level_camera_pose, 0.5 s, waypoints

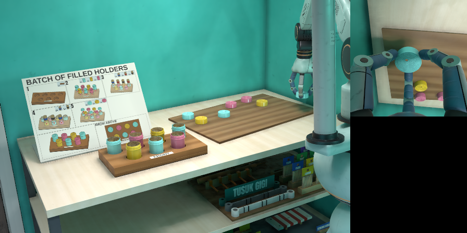R 498 514 1710, -1 100 2, -99 -1 -13, 44, tips 0 -31 146, 26 15 146, -25 15 146. Base. Camera 602, -2 33 95, 100 5 0
R625628678499600502401499487044t500500500i500500500m500500500 B500500500

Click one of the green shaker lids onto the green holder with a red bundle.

R598620663498600502401498487029t500517493i479488490m521488490
